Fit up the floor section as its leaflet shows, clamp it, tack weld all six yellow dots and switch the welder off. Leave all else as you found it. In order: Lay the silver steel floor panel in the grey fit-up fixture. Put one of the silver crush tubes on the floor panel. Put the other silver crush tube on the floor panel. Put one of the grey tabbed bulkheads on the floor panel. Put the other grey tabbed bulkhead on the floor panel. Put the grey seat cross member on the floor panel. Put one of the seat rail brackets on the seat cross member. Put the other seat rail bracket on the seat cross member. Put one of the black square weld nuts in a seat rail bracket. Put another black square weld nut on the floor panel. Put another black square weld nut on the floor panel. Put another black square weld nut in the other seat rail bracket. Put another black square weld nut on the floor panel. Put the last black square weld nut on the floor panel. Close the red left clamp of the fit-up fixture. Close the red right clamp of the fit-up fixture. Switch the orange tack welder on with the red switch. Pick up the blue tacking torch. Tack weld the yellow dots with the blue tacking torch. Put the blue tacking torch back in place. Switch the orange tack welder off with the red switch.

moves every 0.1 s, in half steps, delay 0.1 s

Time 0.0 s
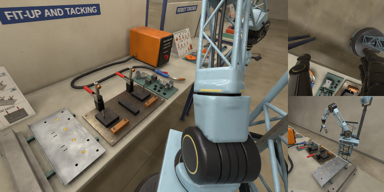C540 R639602430500600501470500405152t500408676i530590678m500590678r470590678e553482371

hold
B499500502
B498500507
B495500515
B492500523
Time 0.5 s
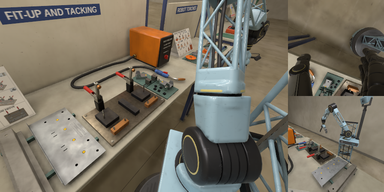C540 R637602431500600500471500404152t500408676i530590678m500590678r470590678e552482371

R498500501 B489500530
B487500537
B485499544
B483499551
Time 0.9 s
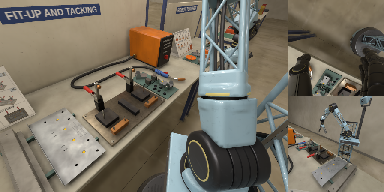C540 R627602436500600500481500402152t500408676i530590678m500590678r470590678e549482368

B481499557
B478499562
R497500499 B476499567
B475498572
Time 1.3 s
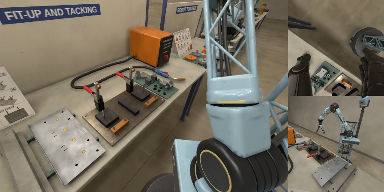C540 R609602443500600500498500400152t500408676i530590678m500590678r470590678e544482362

B474498577
B473498579
B472498580
R500500500 B471498583
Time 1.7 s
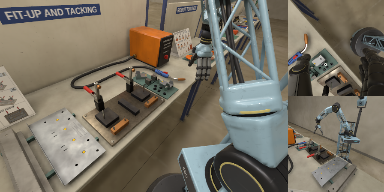C540 R585602447500600500520500402152t500408676i530590678m500590678r470590678e539482354

B470498585
B470497586
B471497586
B471497583
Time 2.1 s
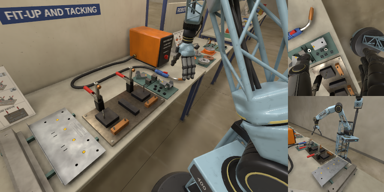C540 R557602445500600500543500410152t500408676i530590678m500590678r470590678e535482343

B471498580
B472498579
B473498578
B475498575
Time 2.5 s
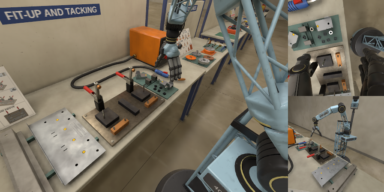C540 R534602437500600500562500422152t500408676i530590678m500590678r470590678e535482334

B476498569
B478498564
B479498559
B481498553
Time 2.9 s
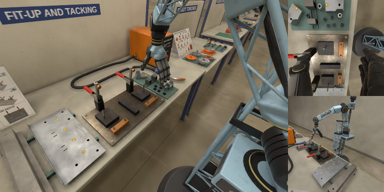C540 R516602427500600500576500435152t500408676i530590678m500590678r470590678e536482325

R501498502 B483499546
B486499540
R503500501 B489499534
B491499527
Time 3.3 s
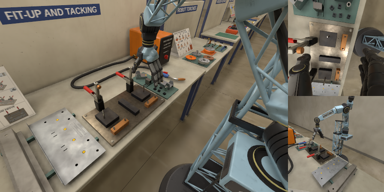C540 R506602419500600500583500444152t500408676i530590678m500590678r470590678e537482321

B494499519
R501500502 B496499511
R501500502
hold
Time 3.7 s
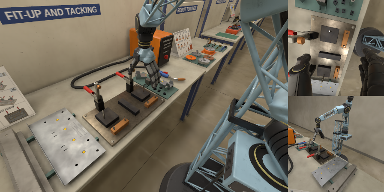C540 R503603417500600500585500447152t500408676i530590678m500590678r470590678e538482320

hold
B501499499
B501499498
B500499497
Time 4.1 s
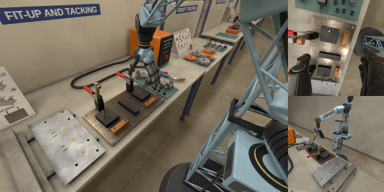C540 R503603417500600500585500447152t500408676i530590678m500590678r470590678e538482320

B499499497
B500499495
B500499494
B500499494
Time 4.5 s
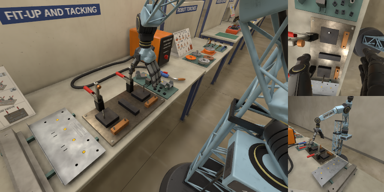C540 R504602419500600500584500446152t500408676i530590678m500590678r470590678e538482321

B500499494
B500499493
B500499493
B499499492
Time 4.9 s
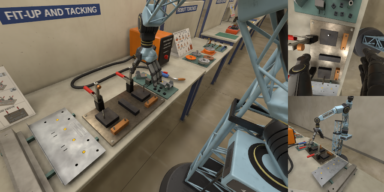C540 R506603421500600500583500444152t500408676i530590678m500590678r470590678e538482322

B499499492
B500499491
B500499491
B500499491
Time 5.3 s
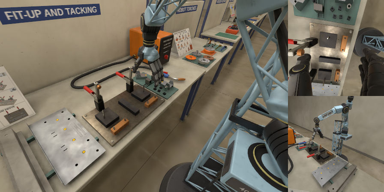C540 R509602424500600500582500442152t500408676i530590678m500590678r470590678e539482324

B499499491
B500499490
B500499491
B500499491
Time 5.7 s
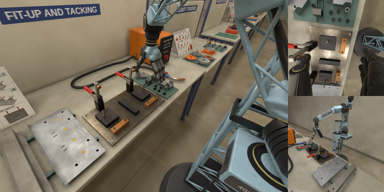C540 R512603427500600500580500440152t500408676i530590678m500590678r470590678e539482327

B499499491
B499499490
B499499490
B500499490
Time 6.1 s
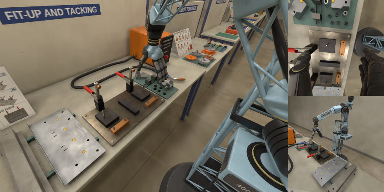C540 R516603430500600500578500438152t500408676i530590678m500590678r470590678e540482329

B500499490
B500499491
B499499492
B499499492
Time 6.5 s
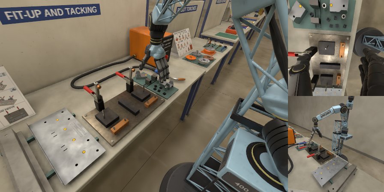C540 R519603432500600500577500436152t500408676i530590678m500590678r470590678e540482331

B499499491
B500499491
B500499492
B500499494
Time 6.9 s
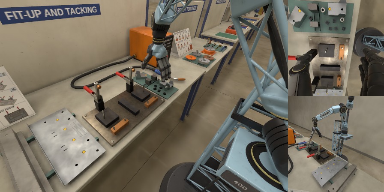C540 R522603435500600500575500434152t500408676i530590678m500590678r470590678e541482333

B500499494
B500499494
B500499494
B499499495
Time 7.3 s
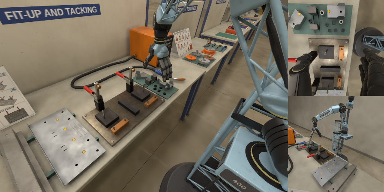C540 R524603436500600500574500433152t500408676i530590678m500590678r470590678e541482334

B499499496
B500499496
hold
B500499498
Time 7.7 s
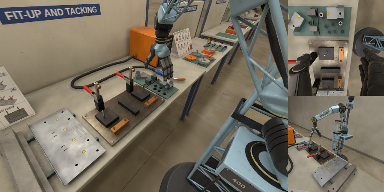C540 R526603438500600500573500432152t500408676i530590678m500590678r470590678e542482335

hold
hold
B500499498
B500499492
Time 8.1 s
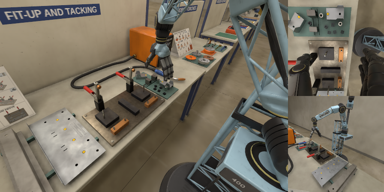C540 R526603438500600500573500432152t500408676i530590678m500590678r470590678e542482336

B499499483
B499499472
R503498501 B499499462
B499499453
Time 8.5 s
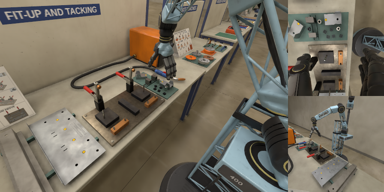C540 R535602445500600500568500427152t500408676i530590678m500590678r470590678e544482341

R503500501 B498499446
B498499438
B498499431
B497499426
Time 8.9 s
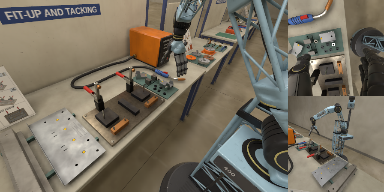C540 R560603457500600500555500417152t500408676i530590678m500590678r470590678e551482354

R502498499 B497499422
B497499418
B497499417
B497499417
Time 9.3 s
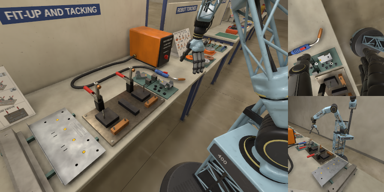C540 R595602468500600500535500406152t500408676i530590678m500590678r470590678e563482369

B497499418
B497499420
B496499425
R500500500 B496499429
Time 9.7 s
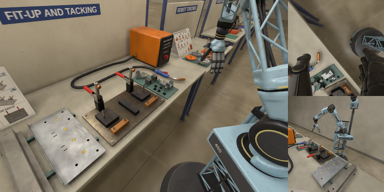C540 R631602470500600500514500401152t500408676i530590678m500590678r470590678e579482381

B497499435
B498499441
B498499450
B497499460
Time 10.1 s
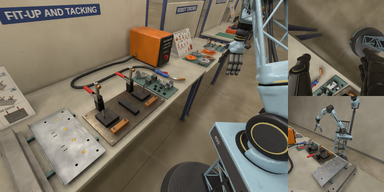C540 R658602467500600500497500400152t500408676i530590678m500590678r470590678e592482388

R498500501 B498499469
B498499479
B499499489
R496500500
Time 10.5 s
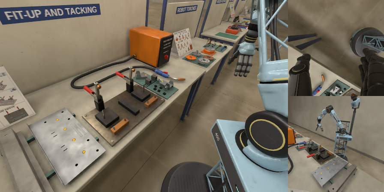C540 R668603465500600500491500400152t500408676i530590678m500590678r470590678e597482390

hold
hold
hold
R483498492500490500500 B500500500
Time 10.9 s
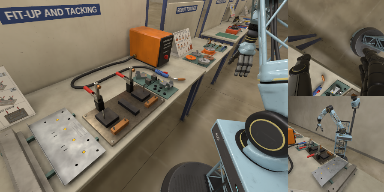C540 R668603465500600500490500400152t500408676i530590678m500590678r470590678e597482389

R461496482500478500500t500504500i500496500m500496500r500496500
R430494466500460500500t500507500i500493500m500493500r500493500
R410494455500446500500t500510500i500490500m500490500r500490500
R390496446500436500500t500510499i500490499m500490499r500490499
